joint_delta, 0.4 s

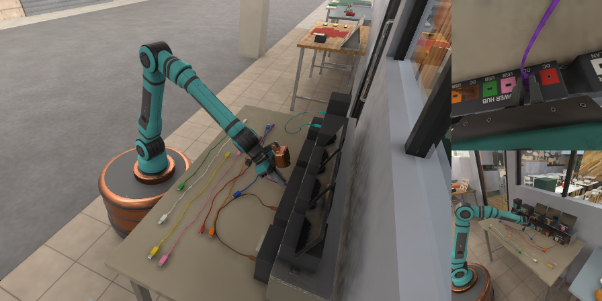R joints 28 13 104 37 20 -46, 833 -363 47, 73 -16 -67, 22 98 0, 12. Camera 773 -1183 783, -17 79 -60, 98 22 1

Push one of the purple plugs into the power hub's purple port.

R497512483492500510489
